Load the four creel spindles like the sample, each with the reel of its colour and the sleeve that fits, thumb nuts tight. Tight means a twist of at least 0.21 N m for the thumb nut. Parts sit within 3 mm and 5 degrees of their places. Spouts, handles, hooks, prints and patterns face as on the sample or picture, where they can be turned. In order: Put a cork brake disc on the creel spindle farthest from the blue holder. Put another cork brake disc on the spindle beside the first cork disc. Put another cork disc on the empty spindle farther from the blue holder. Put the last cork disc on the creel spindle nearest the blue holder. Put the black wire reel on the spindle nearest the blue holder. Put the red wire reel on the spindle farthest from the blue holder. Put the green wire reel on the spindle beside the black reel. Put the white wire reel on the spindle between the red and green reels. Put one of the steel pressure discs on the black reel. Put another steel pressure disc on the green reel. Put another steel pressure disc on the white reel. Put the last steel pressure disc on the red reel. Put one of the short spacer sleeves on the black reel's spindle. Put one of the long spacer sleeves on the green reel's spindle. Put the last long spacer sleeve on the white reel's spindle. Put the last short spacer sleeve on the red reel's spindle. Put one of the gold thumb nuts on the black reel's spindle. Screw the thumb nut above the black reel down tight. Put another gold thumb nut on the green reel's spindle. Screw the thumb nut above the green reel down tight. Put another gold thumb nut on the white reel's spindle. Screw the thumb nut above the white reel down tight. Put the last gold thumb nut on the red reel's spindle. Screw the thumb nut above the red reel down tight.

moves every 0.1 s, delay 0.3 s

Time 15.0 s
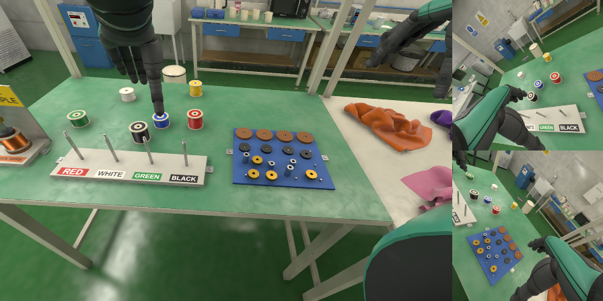C545 R580529331500600500462500592096t515488623i521606624m504606625r487607622l472604602e626540262 L472545332499600499539500408096t515512623i521394624m504394625r487393622l472396602e413516263 E477537

hold
B502502497
B507509490
B515518480
B523527470
B531535461
B537542454
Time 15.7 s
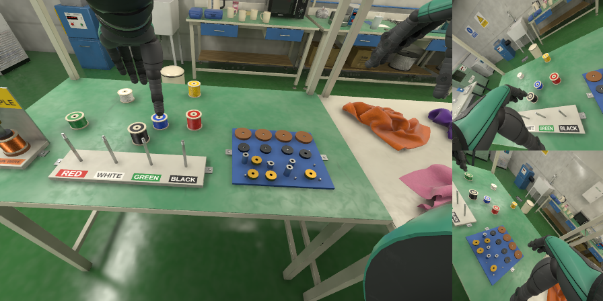C545 R580529331500600501462499592096t515488623i521606624m504606625r487607622l472604602e626540263 L472545332499600500539500408096t515512623i521394624m504394625r487393622l472396602e412516262 E477537

B541547448
B544549444
B546550442
B546550442
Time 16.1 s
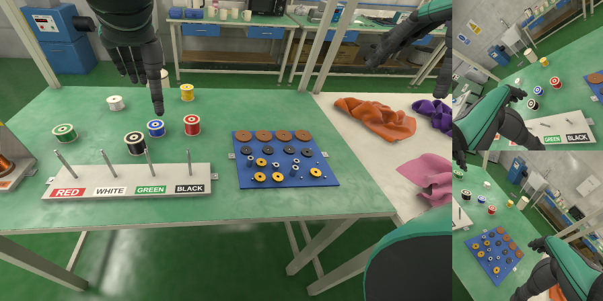C545 R580529331500600501462499592096t515488623i521606624m504606625r487607622l472604602e628540263 L472545332499600500539500408096t515512623i521394624m504394625r487393622l472396602e415516260 E477537

B544549444
B540546448
B536540454
R502500499 B530534462
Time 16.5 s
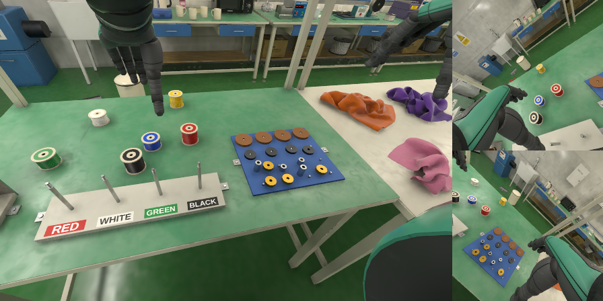C545 R580529331500600501462500592096t515488623i521606624m504606625r487607622l472604602e629540263 L472545332499600499539500408096t515512623i521394624m504394625r487393622l472396602e415516260 E477537

B523526470
B514517480
B506508491
hold
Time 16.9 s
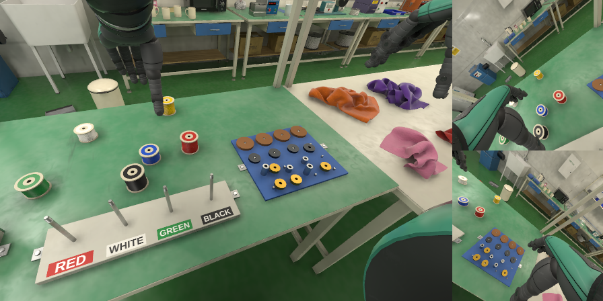C545 R580529331500600501462500592096t515488623i521606624m504606625r487607622l472604602e628540262 L472546332500600499539500408096t515512623i521394624m504394625r487393622l472396602e415516261 E477537

hold
hold
hold
hold
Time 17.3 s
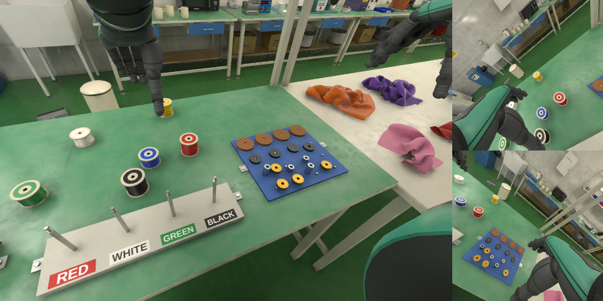C545 R580529331500600500462500592096t515488623i521606624m504606625r487607622l472604602e626540262 L472546332499600499539500408096t515512623i521394624m504394625r487393622l472396602e413516263 E477537

hold
hold
hold
R500500500 L500500500
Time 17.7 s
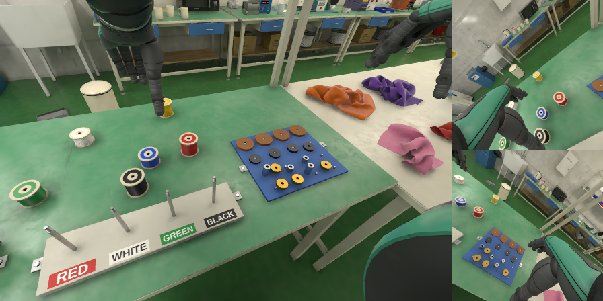C545 R580529331500600500462500592096t515488623i521606624m504606625r487607622l472604602e627540261 L472546332499600499539500408096t515512623i521394624m504394625r487393622l472396602e413516263 E477537

hold
R499501500e501496495 L499501500e500497498
Re502492491 L500501500e500493497
Re503489488 Le501489496
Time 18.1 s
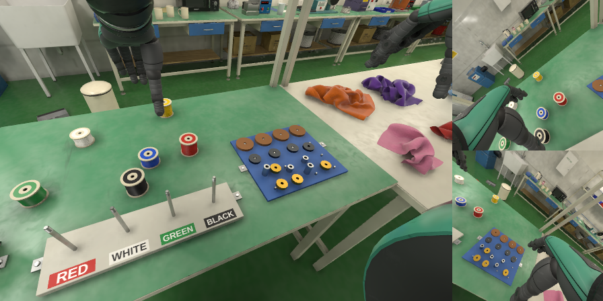C545 R580529331500600500462500592096t515488623i521606624m504606625r487607622l472604602e626540262 L472546332499600499539500408096t515512623i521394624m504394625r487393622l472396602e413516263 E477537

Re503489488 Le500491496
Re503487487 Le500488495
Re503486486 Le500489495
R500501500e503485486 Le501488495
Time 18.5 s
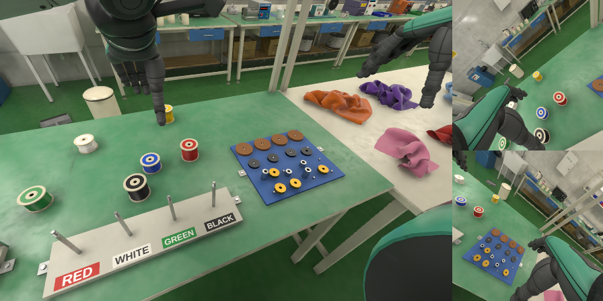C544 R579534333500600501462500592096t515488623i521606624m504606625r487607622l472604602e626542261 L472551334499600499539500408096t515512623i521394624m504394625r487393622l472396602e412519264 E477537

Re502484486 Le501487495
Re502483485 L500501500e501486495
Re502481485 Le502484495
R500500500e502480485 Le502484495
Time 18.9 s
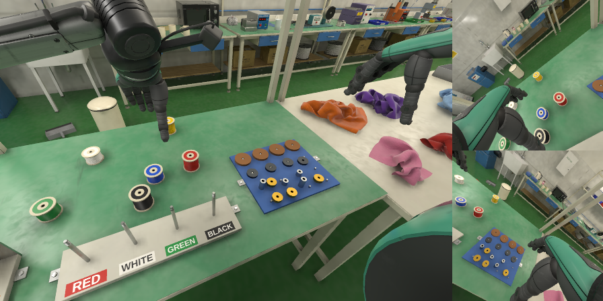C542 R577543336500600500462500592096t515488623i521606624m504606625r487607622l472604602e626546259 L470560337499600499539500408096t515512623i521394624m504394625r487393622l472396602e411523265 E477537

R500500499e502482487 L500500500e501486496
Re502484489 Le501488497
R500500499e501487492 Le501491498
Re501489494 Le501492498
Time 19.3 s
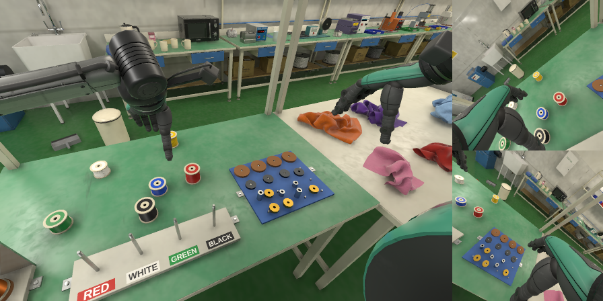C540 R576555340500600501461500592096t515488623i521606624m504606625r487607622l472604602e626549256 L468572341499600499539500408096t515512623i521394624m504394625r487393622l472396602e410527266 E477537

Re500492495 L500498500e501494498
R500499500 Le501495499
hold
hold
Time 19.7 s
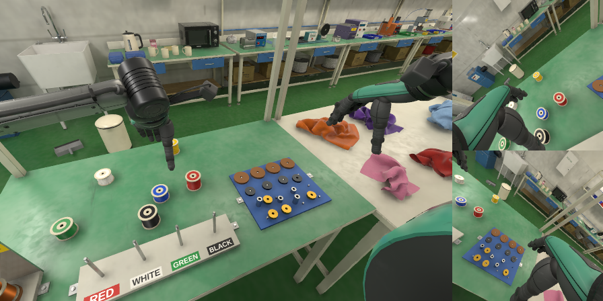C539 R575560341500600500461500592096t515488623i521606624m504606625r487607622l472604602e625550255 L468577342499600499539500408096t515512623i521394624m504394625r487393622l472396602e410529267 E477537

hold
hold
hold
hold
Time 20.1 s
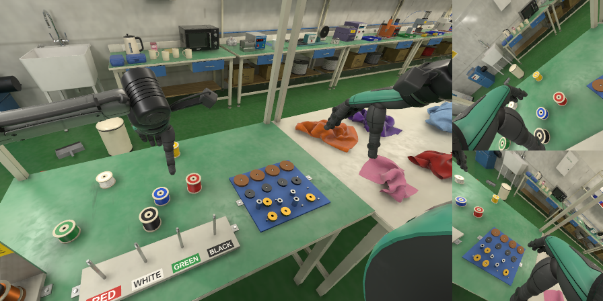C539 R575562341500600500461500592096t515488623i521606624m504606625r487607622l472604602e625551255 L468579342499600499539500408096t515512623i521394624m504394625r487393622l472396602e410530267 E477537

E509507
E531523
E554540
E564548
E552539
hold
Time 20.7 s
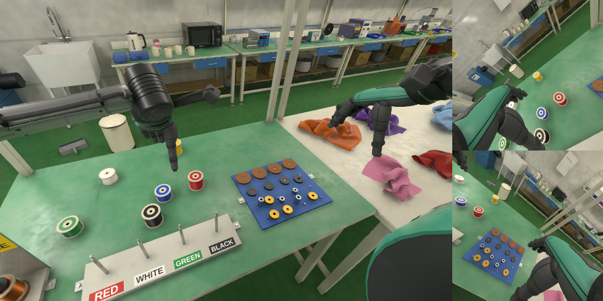C540 R578561340500600500464500593096t515488623i521606624m504606625r487607622l472604602e626550252 L471578344499600499537500407096t515512623i521394624m504394625r487393622l472396602e411530270 E479538

hold
hold
hold
hold
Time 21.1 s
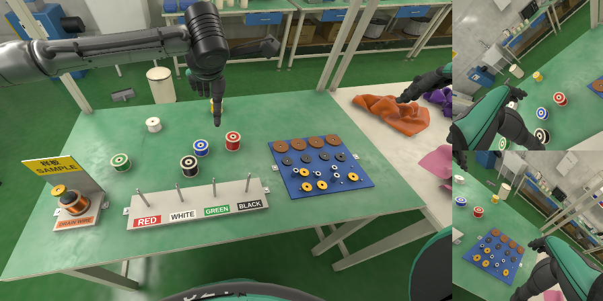C550 R601558322500600500486500599096t515488623i521606624m504606625r487607622l472604602e628547226 L497575350499600500515500401096t515512623i521394624m504394625r487393622l472396602e422526291 E491548

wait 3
Ri501500500m501500500r500484501l500495502
Ri502500500r500456492l502471507
Rm502500500r502437465l506442492
Ri502500500r503451448l507441464
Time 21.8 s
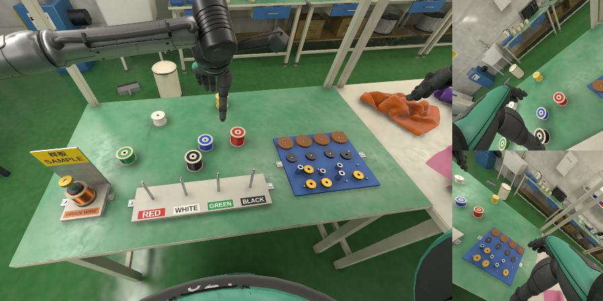C551 R603558321500600500487500599096t515488623i521606624m504606625r487606622l472604602e628546224 L499574350499600500513500401096t515512623i521394624m504394625r487393622l472396602e423526293 E492549

Rr502477456l505465455
Rr501496479l501492465
Rr500500495l500500488
Rr500500498l501500498
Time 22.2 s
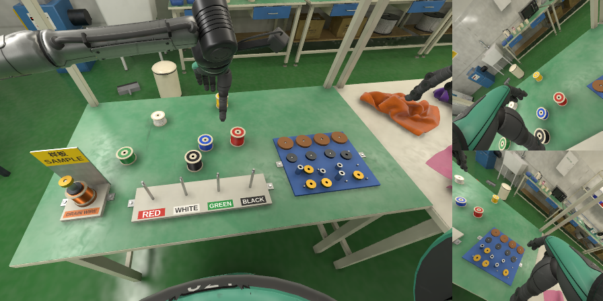C551 R603558321500600500487500599096t515488623i523605624m506606625r490540581l479540584e628546224 L499574350499600500513500401096t515512623i521394624m504394625r487393622l472396602e423526293 E492549

Rr500501496l501500497
Rl501500498 Li501500500m501500500r500516501l500505502
Rr500500498l500500498 Li502500500r500544493l502529507
Rl500500499 Lm502500500r502563465l506558492
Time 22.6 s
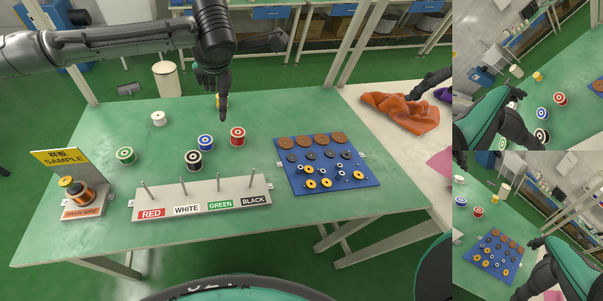C551 R603558321500600500487500599096t515488623i524605624m506606625r490540569l479538563e628546224 L499574350499600500513500401096t515512623i521394624m504394625r487393622l472396602e423526293 E492549

Li502500500r503549448l507559464
Lr502521456l505535455
Lr501504479l501509468
Lr500500496l500500488
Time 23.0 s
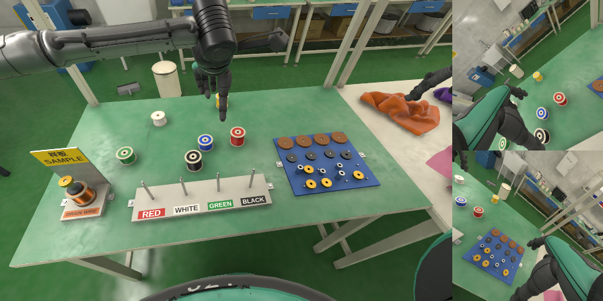C551 R603558321500600500487500599096t515488623i524605624m506606625r490540566l479539560e628546224 L499574350499600500513500401096t515512623i523394624m505394625r488450603l475441605e423526293 E492549

Lr500500498
L499499501r500499497l501500498
L495497505499501499500l501500498e496506499
L488494510498503498500r500500498e490511497
